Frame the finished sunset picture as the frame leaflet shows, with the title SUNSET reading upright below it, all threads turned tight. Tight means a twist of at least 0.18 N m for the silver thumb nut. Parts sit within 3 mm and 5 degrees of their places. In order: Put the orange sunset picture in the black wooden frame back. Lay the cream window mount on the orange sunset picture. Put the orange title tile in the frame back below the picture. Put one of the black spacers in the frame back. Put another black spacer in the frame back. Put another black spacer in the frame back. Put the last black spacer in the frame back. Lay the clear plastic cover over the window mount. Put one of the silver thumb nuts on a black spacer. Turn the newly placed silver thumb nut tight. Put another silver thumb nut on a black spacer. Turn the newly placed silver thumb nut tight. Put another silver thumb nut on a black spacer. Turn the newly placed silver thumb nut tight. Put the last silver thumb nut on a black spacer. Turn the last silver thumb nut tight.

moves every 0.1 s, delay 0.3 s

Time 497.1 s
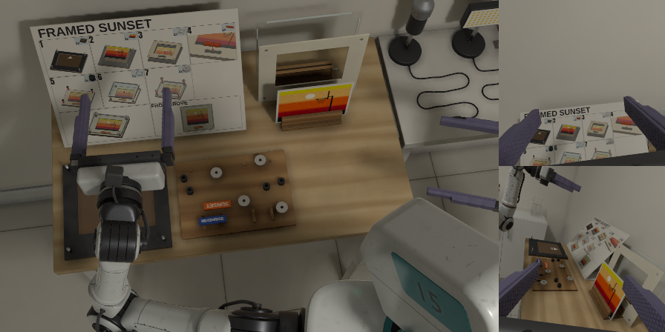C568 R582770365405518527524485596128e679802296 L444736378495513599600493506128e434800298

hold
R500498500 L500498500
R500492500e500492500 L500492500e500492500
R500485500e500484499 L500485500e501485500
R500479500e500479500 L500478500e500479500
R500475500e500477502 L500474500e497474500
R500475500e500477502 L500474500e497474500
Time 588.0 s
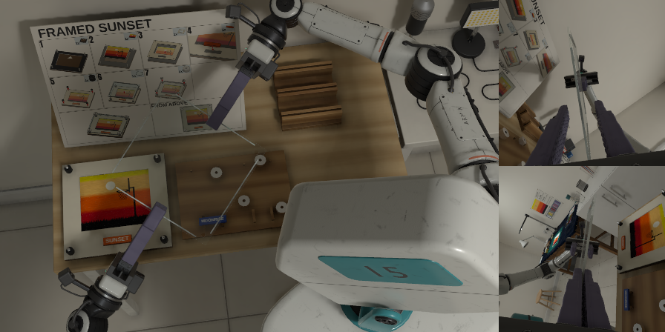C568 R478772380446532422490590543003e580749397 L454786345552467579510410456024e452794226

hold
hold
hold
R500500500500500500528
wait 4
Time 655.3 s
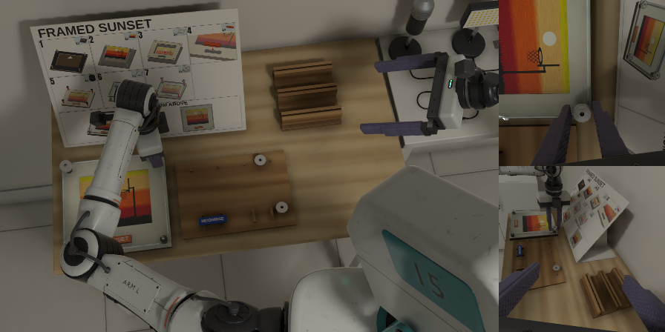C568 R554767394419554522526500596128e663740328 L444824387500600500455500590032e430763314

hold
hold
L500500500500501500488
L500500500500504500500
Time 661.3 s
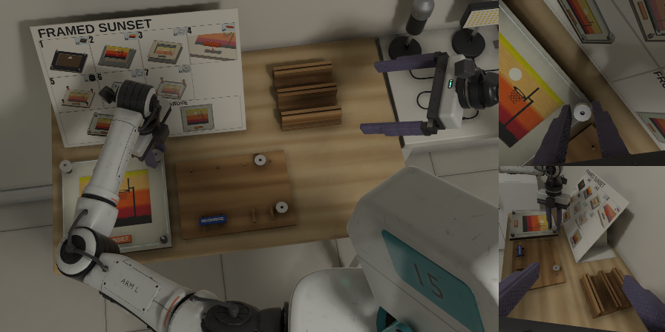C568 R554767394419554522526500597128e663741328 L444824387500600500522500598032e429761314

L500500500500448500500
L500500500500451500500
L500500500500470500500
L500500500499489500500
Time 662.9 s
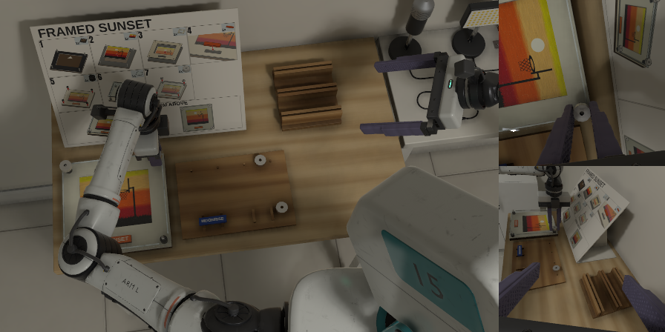C568 R554767394419554522526500596128e663741328 L444824387500600500511500599024e429761314

L500500499500554500500
L500500499500554500500
L500500499500554500500
L499500500500550500500
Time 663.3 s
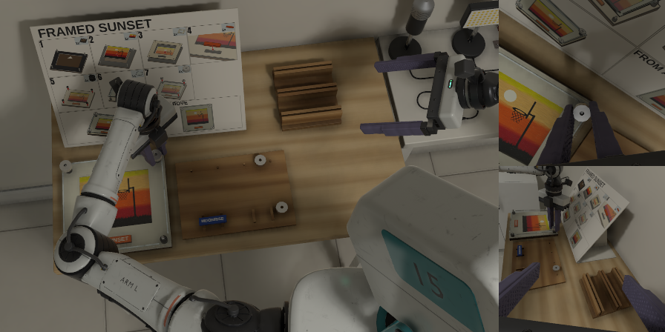C568 R554767394419554522526500596128e663741328 L444824387500600500580500560024e428758314

L500500500499531500500
L500500500499511500500
L500499500500502500500
hold
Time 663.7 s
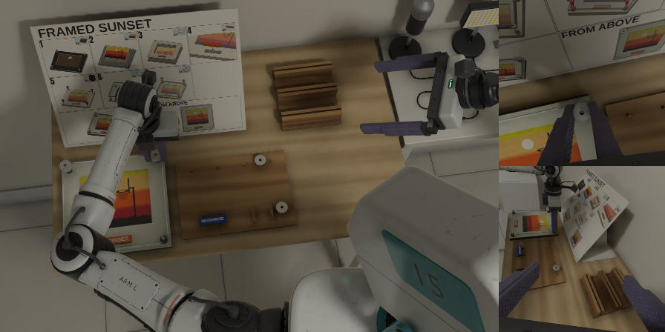C568 R554767394419554522526500597128e663741328 L444824387500600500600500497023e427757314

hold
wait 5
L500499500500516500500
L500499500500532500500
L500499500500538500500
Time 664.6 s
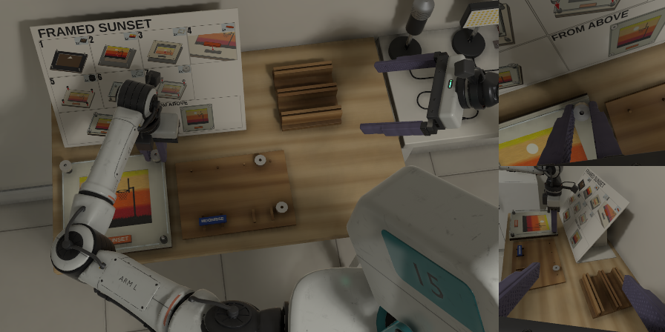C568 R554767394419554522526500597128e663741328 L444824387500600500600500495023e427757314

L500499500500539500500
L500499500500539500500
L500499500500539500500
L500499500500538500500
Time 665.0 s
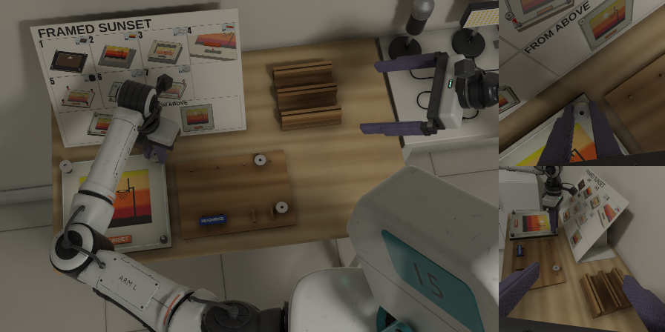C568 R554767394419554522526500597128e663741328 L444824387500600500588500452023e427756314

L500498500500538500500
L500498500500539500500
L500498500500537500500
L500500500500500500500
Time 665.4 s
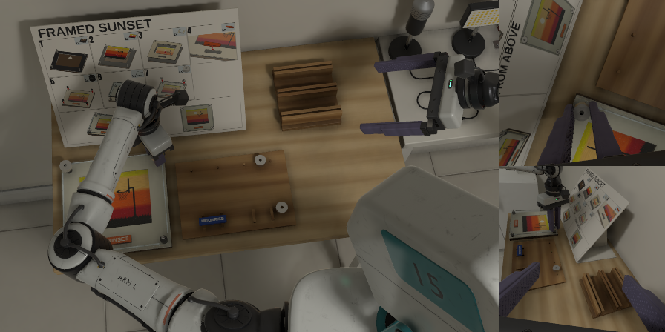C568 R554767394419554522526500597128e663741328 L444824387500600500547500412023e427755314

L500500500
hold
hold
hold
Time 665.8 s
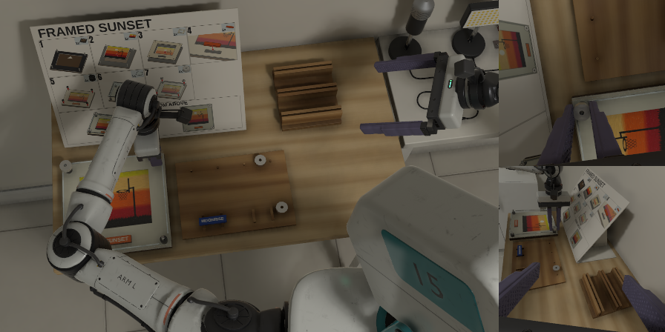C568 R554767394419554522526500597128e663741328 L444824387500600500526500403023e427755314

L501500499500501500500
L500499499500508500500
L500499499500516500500
L500499499500519500500
L500500500500499500500
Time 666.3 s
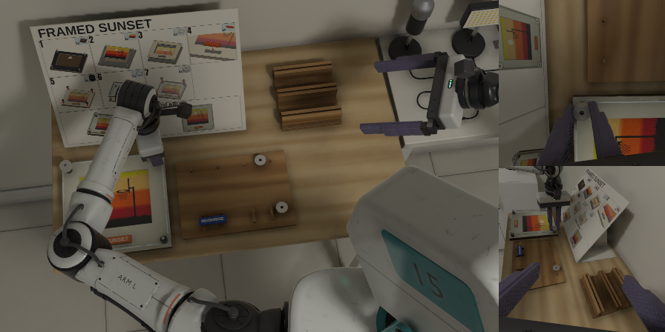C568 R554767394419554522526500597128e663741328 L444824387500600500522500403023e427754314

hold
hold
hold
hold
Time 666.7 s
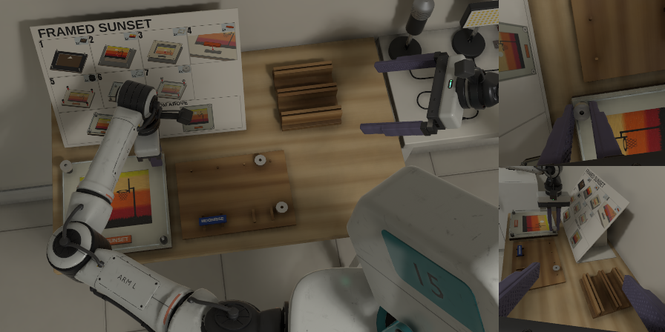C568 R554767394419554522526500597128e663741328 L444824387500600500516500401023e427754314

L500500500500499500511
hold
L500499500500500500500
hold
L500500500
hold
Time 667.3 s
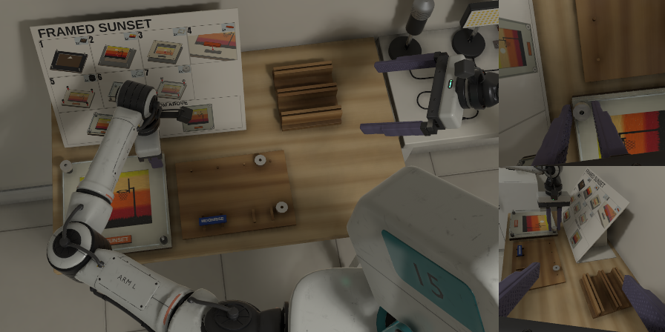C568 R554767394419554522526500597128e663741328 L444824387500600500516500401034e427754314

hold
hold
hold
L500501500
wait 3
L501496500
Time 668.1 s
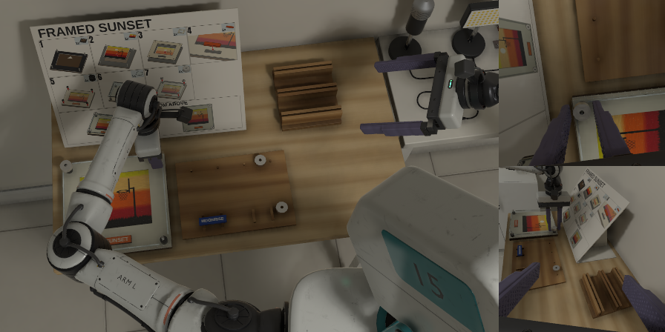C568 R554767394419554522526500597128e663741328 L444824387500600500516500401034e427754314

L502491500
L508486500500501500500
L516485500500502500500
L527486500500503500500
L536489500500504500503
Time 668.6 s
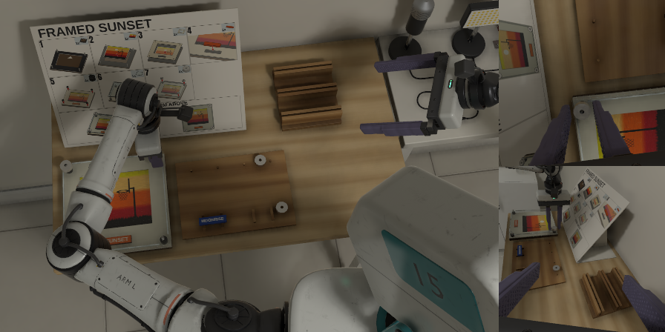C568 R554767394419554522526500597128e663741328 L446821387500600500516500401034e426754314

L546494500500506500500
L553499500499507500500
L555502500499507500500
L555502500500506500500
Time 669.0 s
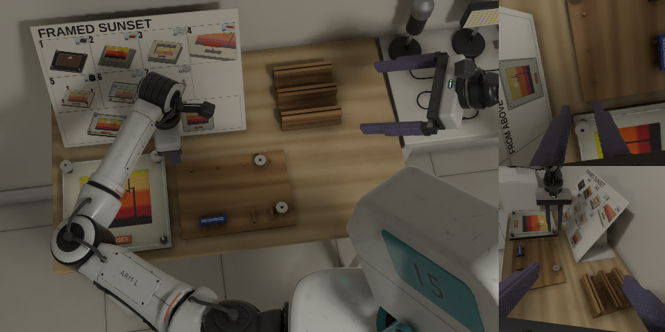C568 R554767394419554522526500597128e663741328 L461816387500600501509501400037e429754319

L554501500500506500500
L552501500500507499500
L545502500500506499503
L536502500500504500500
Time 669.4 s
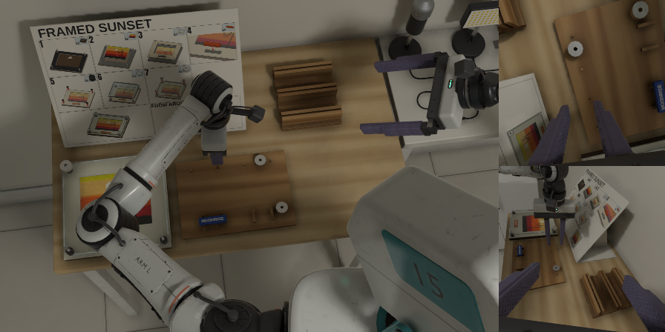C568 R554767394419554522526500596128e663741328 L485817387499600500499500400037e439758328

L524501500500503500500
L514500500
L506500500
L502500500
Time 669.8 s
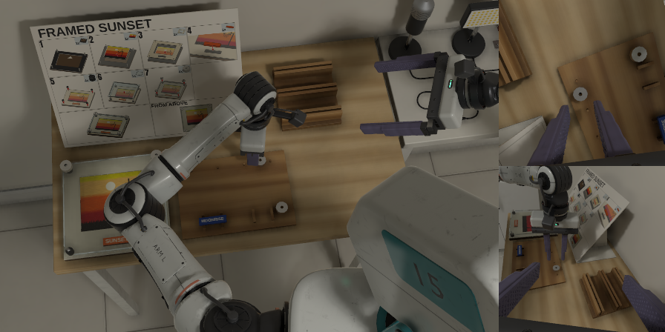C568 R554767394419554522526500596128e663740328 L501818387499600500492500400037e448761335

hold
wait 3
L500504500500500500497
L500509500500500500495
L500515500
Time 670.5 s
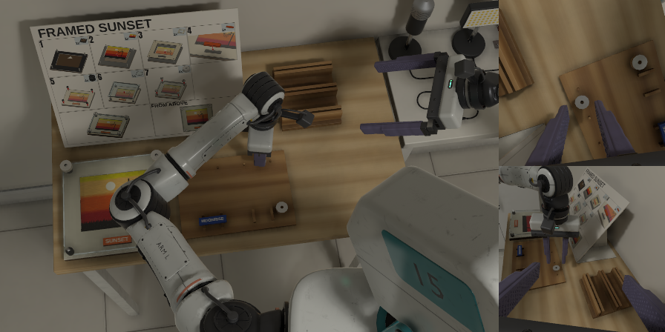C568 R554767394419554522526500597128e663741328 L502818387500600500492500400040e449761335

L500519500
L500521500
L500519500500501499500
L500513500
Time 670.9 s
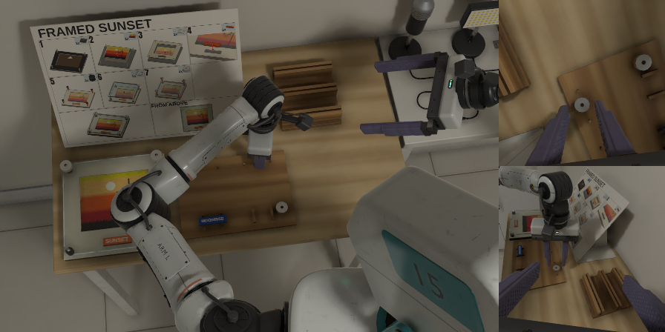C568 R554767394419554522526500596128e663741328 L502823387500600500492500400035e449763334

L500508500
hold
hold
L500500500500500500484
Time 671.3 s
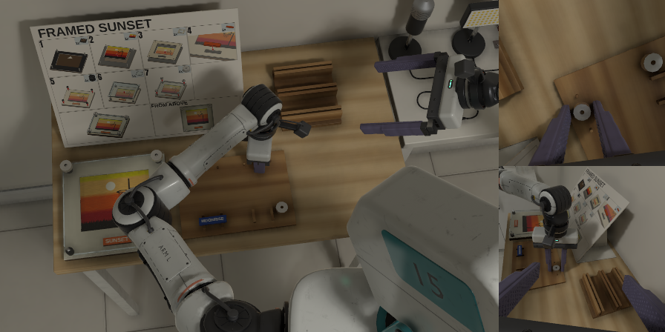C568 R554767394419554522526500596128e663741328 L502830387501600500491500400035e449765333

hold
hold
hold
hold
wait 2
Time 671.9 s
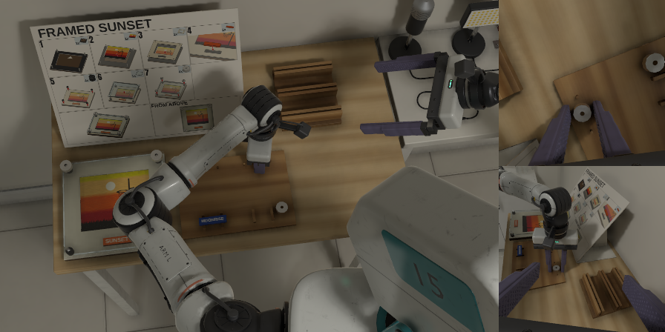C568 R554767394419554522526500596128e663741328 L502830387501600500491500400024e449765333

hold
L500494500
L499487499500499501500
L494478497499495501500
L488472493498490501500
L478470487497482502500
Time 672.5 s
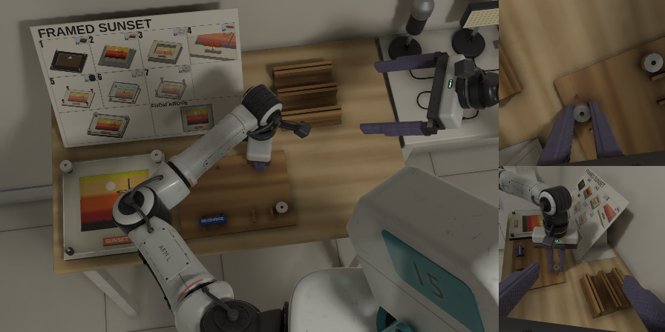C568 R554767394419554522526500597128e663741328 L502827387500600500492500400024e449764334

L468473481495474503500
L461477476494468503500e472478485
L456481473493463504500e468474480
L454485472494459505500e470480475
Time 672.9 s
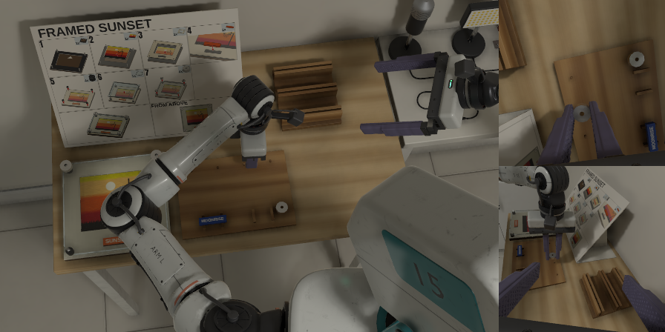C568 R554767394419554522526500597128e663741328 L493815381498600496518496402024e443760331

L454489472495456506500
L453493472496453507500
L453496471496451508500
L453499472498450509500
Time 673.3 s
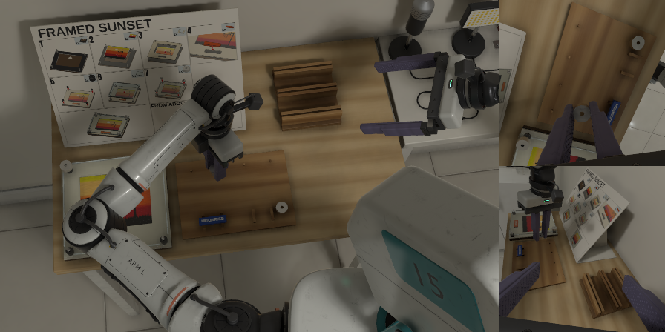C568 R554767394419554522526500597128e663741328 L473808370497599486571493430024e430751320

L454502473499450510500
L455505475500449510500
L456507476501448510500
L457508476502448510500
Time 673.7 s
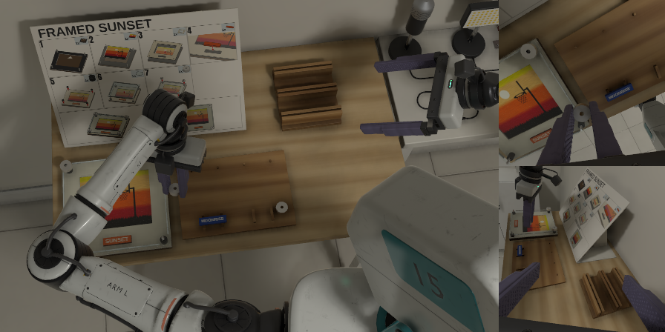C568 R554767394419554522526500597128e663741328 L453808358497598481600503498024e419745304

L458509477503448510500
L458509479505448509500
L458509480506448508500
L458508482506448506500
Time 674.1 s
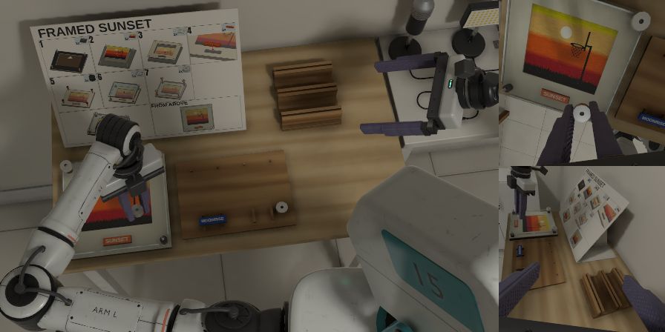C568 R554767394419554522526500597128e663741328 L434811347498598482571515569024e414736288

L459507483506448505500
L460507484507450504500
L462507485507453503500
L469508489506462502500e503489484
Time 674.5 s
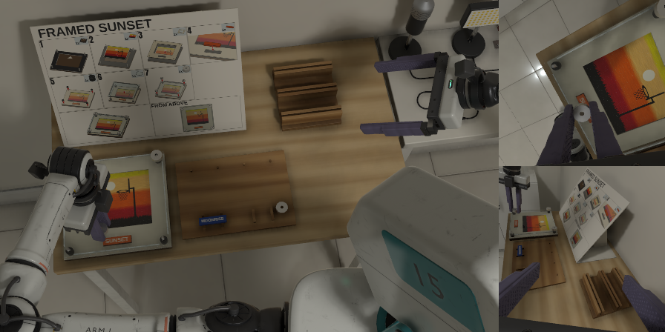C568 R554767394419554522526500597128e663741328 L416815339500599489499511599024e413725275

L478510492505473501500e502495489
L487509496503485501500
L495507498501494501500
hold
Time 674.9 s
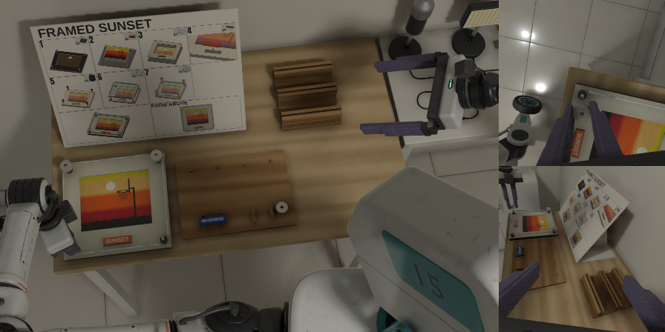C568 R554767394419554522526500597128e663741328 L402819334501600499445501583024e415719268

L500501500500500500500
hold
hold
L501501500
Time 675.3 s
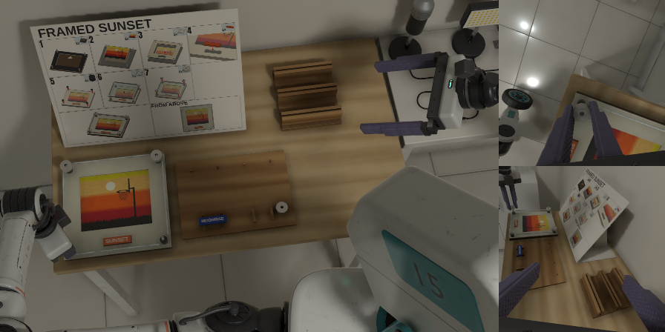C568 R554767394419554522526500596128e663741328 L401821334500600500440500580024e415719268

L501503500
L500505500
L500505500
L500505500
L500506499
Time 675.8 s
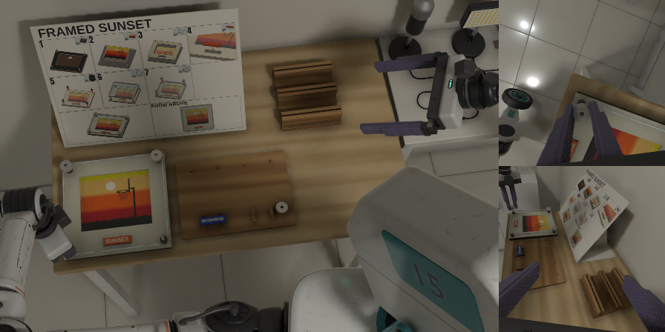C568 R554767394419554522526500597128e663741328 L401821334500600500440500580024e414719268

L500505499
hold
L500501500
hold
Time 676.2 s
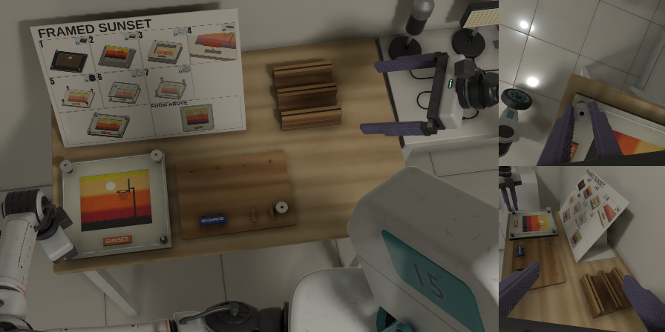C568 R554767394419554522526500597128e663741328 L401824334500600500440500580024e414720269

hold
L500501500500523500507
L500501500500546500500
L500501500500554500500
L500501500500555500500
L500501500500555500500
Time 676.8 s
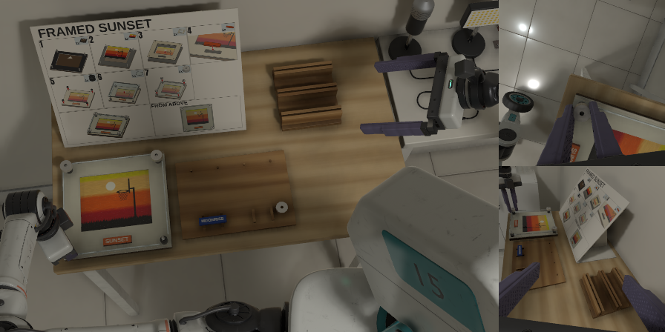C568 R554767394419554522526500597128e663741328 L401824334500600500460500592024e414720269

L500501500500555500500e500503497
L500501500500555500500
L500501500500555500500
L500501500500555500500
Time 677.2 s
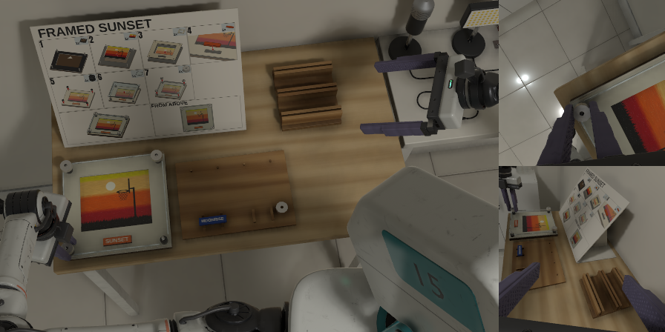C568 R554767394419554522526500596128e663741328 L401824334500600500540500592024e414720269

L500501500500555500500
L500501500500556500500
L500501500500556500500
L500501500500555500500e500502497
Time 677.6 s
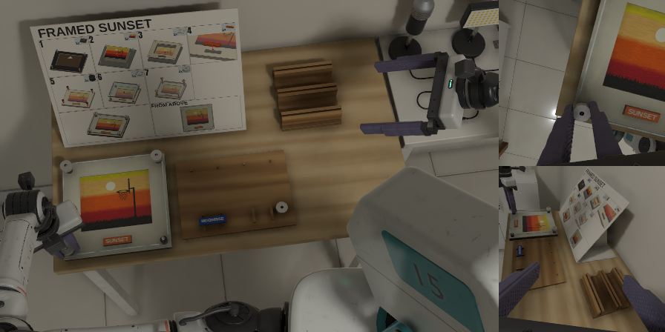C568 R554767394419554522526500596128e663741328 L401824334500600500595500533024e414721269

L500501500500555500500
L500501500500555500500
L500501500500555500500
L500501500500555500500
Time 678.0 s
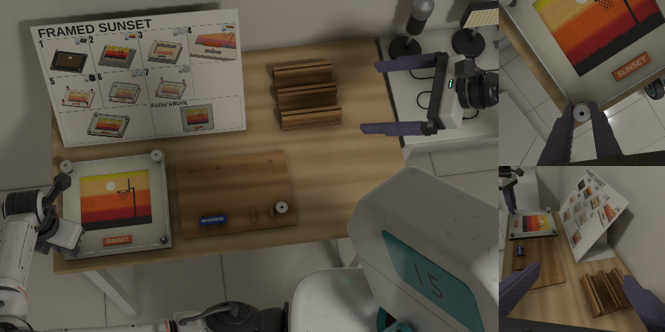C568 R554767394419554522526500597128e663741328 L401824334500600500588500452024e414721269

L500501500500555500500
L500501500500555500500e500502497
L500501500500555500500
L500501500500556500500
